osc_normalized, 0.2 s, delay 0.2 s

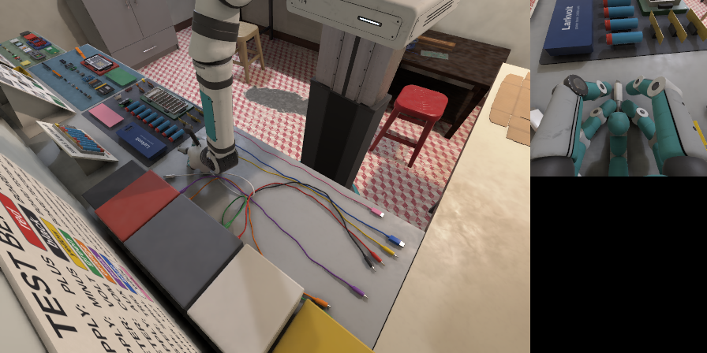R 504 -220 14, 0 -81 -59, -59 47 -66, 25, tips 0 -29 146, 28 -9 147, 7 9 146, 12 -17 93, -10 -4 146. Base. Camera 717 393 669, -40 -44 -80, -72 70 -3

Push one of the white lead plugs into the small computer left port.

[0.000, 0.000, 0.000, 0.000, 0.000, 0.000, 0.71, 0.000, 0.000, 0.000, 0.000, 0.000, 0.000, -0.008, -0.014, -0.002, 0.000, 0.000, 0.000, 0.016, 0.004, -0.002, 0.000, 0.000, 0.000]
